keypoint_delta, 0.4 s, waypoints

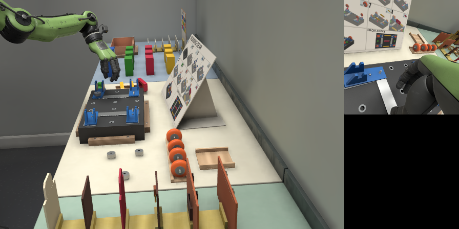R -252 430 1387, -2 100 1, 69 2 -72, 34, tips 15 22 124, 24 71 125, 6 71 125, -10 40 66. Base. Camera 566, -1 39 92, 100 3 0

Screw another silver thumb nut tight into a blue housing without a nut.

R501498502502500496499500505t500500500i500500500m500500500r500500499 B500500500
